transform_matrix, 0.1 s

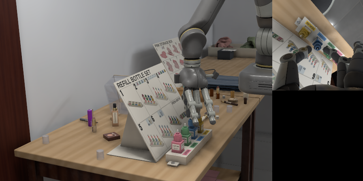R 282 342 120, 0 1 -100, -64 77 1, 37, tips 0 -32 176, 30 117 163, 0 29 178, -30 118 163. Base. Camera -167 1629 543, 45 -86 -24, -89 -46 -3
matrix: -0.771 -0.636 -0.003 0.282 -0.636 0.771 0.005 0.342 -0.001 0.006 -1.000 0.120; gripper: 0.037; thumb: 0.000 -0.032 0.176; index: 0.030 0.117 0.163; middle: 0.000 0.029 0.178; ring: -0.030 0.118 0.163
base: 0.000 0.000 0.000

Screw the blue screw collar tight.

matrix: -0.409 -0.913 -0.005 0.283 -0.913 0.409 0.003 0.342 0.000 0.006 -1.000 0.120; gripper: 0.038; index: 0.030 0.124 0.158; ring: -0.030 0.124 0.158
base: 0.000 0.000 -0.001
